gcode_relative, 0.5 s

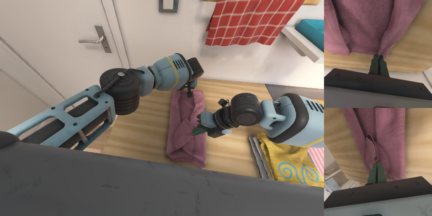R 385 -104 78, 1 43 -90, 0 -90 -43, 2. L 665 -31 43, 38 14 -92, -3 99 14, 3. Base. Head 8 55. Camera 171 10 533, 57 8 -82, 14 -99 0

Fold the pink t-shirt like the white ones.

T1 G91 G1 X0.7 Y-9.5 Z-34.5 A0.0 B0.0 C0.0 S0.0
T2 G91 G1 X0.3 Y-3.2 Z-9.6 A0.0 B0.0 C0.0 S5.5
